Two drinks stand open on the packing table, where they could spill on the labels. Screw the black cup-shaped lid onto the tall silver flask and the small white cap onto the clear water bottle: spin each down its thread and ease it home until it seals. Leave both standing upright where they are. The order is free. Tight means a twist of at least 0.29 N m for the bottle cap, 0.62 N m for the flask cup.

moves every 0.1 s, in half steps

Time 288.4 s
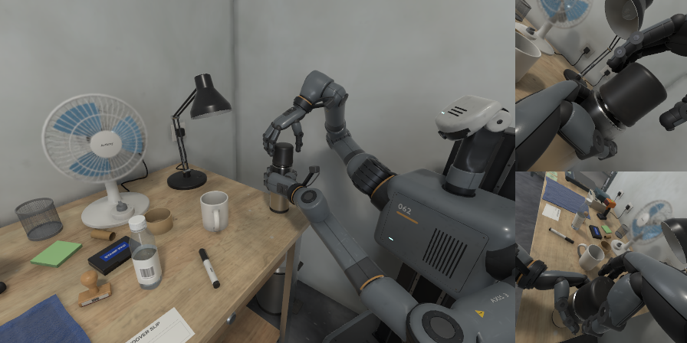C525 R525566435501600500407501462079t516499623i528594625m506595625r483594621e589577498 L523588440516507598599499484045t516491623i526429624m506431625r485425621e578605312

R501500504498406500500e484520500
R501500504500406500500
R501500506500406500500
R501500506500406500500
R499500504500408500500
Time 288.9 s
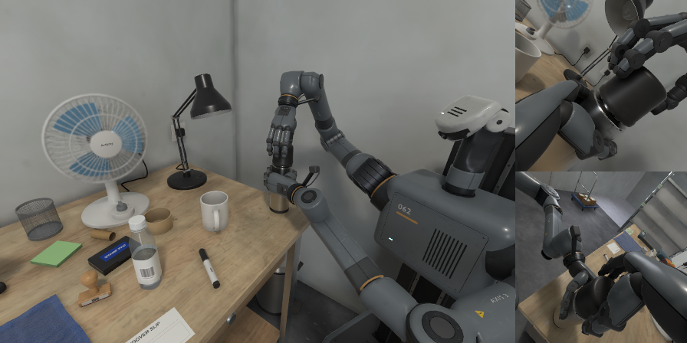C525 R525566436501600500470501405079t516499623i528594625m506595625r483594621e582577497 L522588440516507598599499484045t516491623i526429624m506431625r485425621e578605312

R499500502500436500500
R498500500500474500500
hold
hold
hold
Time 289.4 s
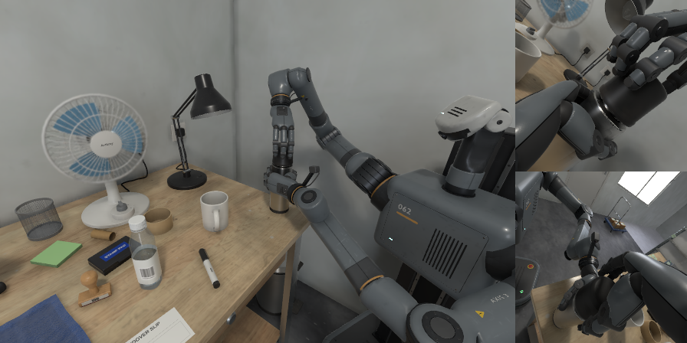C525 R525566436501600501498501400079t516499623i528594625m506595625r483594621e578574495 L522588440516507598599499484045t516491623i526429624m506431625r485425621e578605312

hold
Rt500505500i500496500m500496500r500495500
Rt500506500i500495500r501494500
Rt500506500i500495500m500495500r501494500
Rt500506500i500495500m500495500r501494500
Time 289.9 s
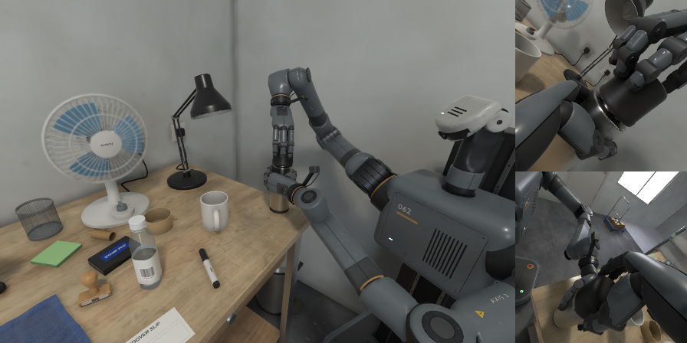C525 R525566436501600501498501400070t516504623i527590625m506591625r484589621e578574495 L522588440516507598599499484045t516491623i526429624m506431625r485425621e578605312

Rt500505500i500495500m500495500r500495500
Rt500505500i500495500m500500499r500495500
Rt500505500i500495500m500501500r500495500
Ri500498500m500498500r500498500
Rt501519499i499490500m500493500
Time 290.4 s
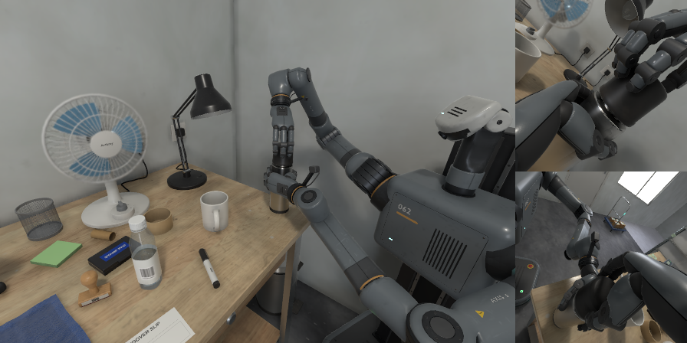C525 R525566436501600501498501400062t516509623i527585625m506589625r484581621e578574496 L522588440516507598599499484045t516491623i526429624m506431625r485425621e578605312

Rt503533494i499481498m500489498
R500500500500514500500t504539491i498477497m500487498e500512502
R501500498500550500500
R501500498500582500500t504538490i498475496m500485498r500498500
R501500498500594500500
